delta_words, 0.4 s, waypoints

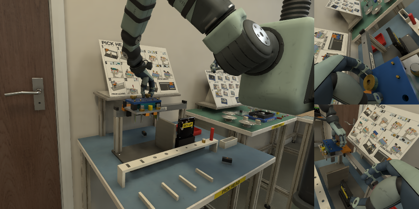R 309 3 898, -23 82 -53, -91 1 41, 35, tips 12 15 104, 20 63 105, 5 64 105, -9 34 55. L -37 123 772, 1 100 -2, -52 -1 -85, 35, tips 12 -16 104, 20 -63 105, 5 -64 106, -9 -34 56. Base. Camera 401, 1 21 98, 100 -5 0

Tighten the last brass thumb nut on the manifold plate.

R right 0 tipaway 0 open 1t500500500i500500500m500500500r500500499 L away 1 ccw 49 tipleft 1 open 1t500500500i500500500m500500500r500500499 B500500500
